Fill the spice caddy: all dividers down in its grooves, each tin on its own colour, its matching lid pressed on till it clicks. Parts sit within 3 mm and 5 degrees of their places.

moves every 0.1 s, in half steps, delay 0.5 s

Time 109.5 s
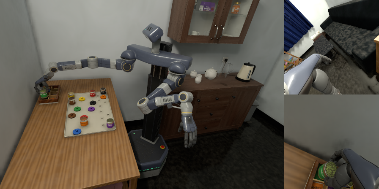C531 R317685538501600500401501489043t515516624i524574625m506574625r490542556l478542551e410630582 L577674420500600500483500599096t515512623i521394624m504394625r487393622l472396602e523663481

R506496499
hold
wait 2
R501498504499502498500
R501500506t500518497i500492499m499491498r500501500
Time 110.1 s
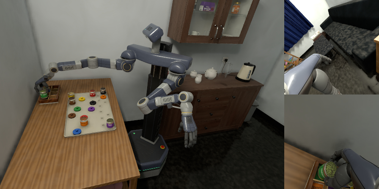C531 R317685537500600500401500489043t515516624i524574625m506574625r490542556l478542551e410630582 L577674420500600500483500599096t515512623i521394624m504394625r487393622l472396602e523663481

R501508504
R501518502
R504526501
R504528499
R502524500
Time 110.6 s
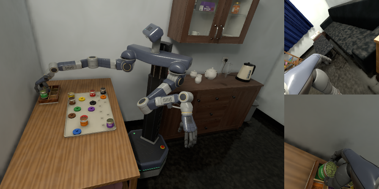C531 R317685538501600499400501490043t515516624i524574625m506574625r490542556l478542551e410630582 L577674420500600500483500599096t515512623i521394624m504394625r487393622l472396602e523663481

R504518501t502519497
hold
hold
hold
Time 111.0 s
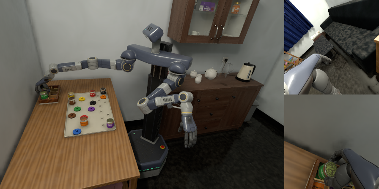C531 R317690538502600499400502490043t514516624i524574626m506575626r490543556l478542550e410633581 L577674420500600500483500599096t515512623i521394624m504394625r487393622l472396602e523663481

hold
R502498500t501509499i500495499m500495499
R502500500t499500500i500499500m500499500
R504498501t500499500i500502500m500502500
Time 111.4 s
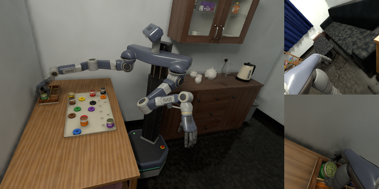C531 R317694538502600499401502490043t515516624i524575626m506575626r490543556l478542550e411635581 L577674420500600500483500599096t515512623i521394624m504394625r487393622l472396602e523663481

R504494501t500498500i500503500m500503500
R504484501t500497500i500505500m500504500
R504470501t500493500i500508500m500508500r500499502l500499501
R511458496t500493500i499510500m500510500r500497503l501498505
R524456487500498500500i499507500r500498506l500499504e500474516
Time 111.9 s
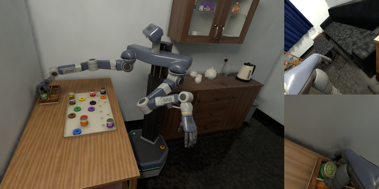C531 R317694538501600499401501490046t514514625i525575626m506575626r490543556l478542550e411635580 L577674420500600500483500599096t515512623i521394624m504394625r487393622l472396602e523663481

R548466470r500499504l501498504e505472532
R572478455500498500500l501499504e507478539
R585490446500496500500r500500502l501499504e507482532
R588494443500496500500r500500502
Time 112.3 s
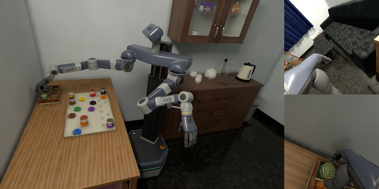C531 R317689538501600499400501490060t514509625i524584626m506583626r490542558l478541552e410632582 L577674420500600500483500599096t515512623i521394624m504394625r487393622l472396602e523663481

R590500441r500500502
R590500441500496500500r500500502l500500501
R590500441r500500502e499490496
R590500441500496498500r500500502e497488487
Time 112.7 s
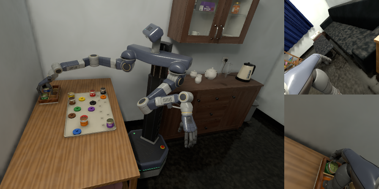C531 R331684529501600499401501488066t514506625i524587626m506587626r490540562l479539557e412627590 L577674420500600500483500599096t515512623i521394624m504394625r487393622l472396602e523663481

R590500441500496498500e495490478
R590502441500496500500e493494470
R590500441
R590500441500496500500
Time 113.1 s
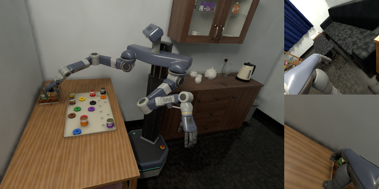C531 R350684516500600499401500486066t514506625i524587626m506587626r490540565l478539559e412625592 L577674420500600500483499599096t515512623i521394624m504394625r487393622l472396602e523663481

R590502443e493498453
R590500443500496498500
R590500443
R590502441502496500500e496502429
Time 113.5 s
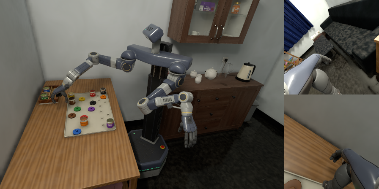C531 R369685504500600499401500483066t514506625i524587626m506587626r490540566l478539559e411623586 L577674420500600500483500599096t515512623i521394624m504394625r487393622l472396602e523663481

R588502441e501500426 Le499498504
R588502443500496500500e503504425
R585504446500496500500e508506430
R578504451
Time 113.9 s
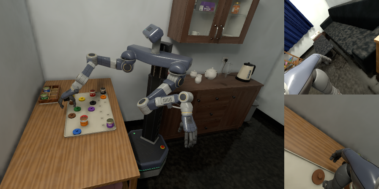C531 R389685491501600499402501481066t514506625i524587626m506587626r490540566l478539559e410624576 L577674420500600500483500599096t515512623i521394624m504394625r487393622l472396602e523664481

R560514465500498500500
R537514476
R516510492
R506504499
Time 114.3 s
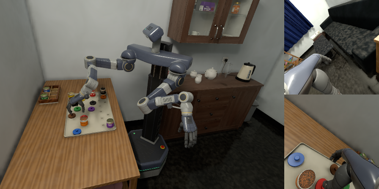C531 R406686480500600500402500478066t514506625i524587626m506587626r490540566l478539559e410624564 L577674420500600500483499599096t515512623i521394624m504394625r487393622l472396602e523663482

hold
hold
hold
hold
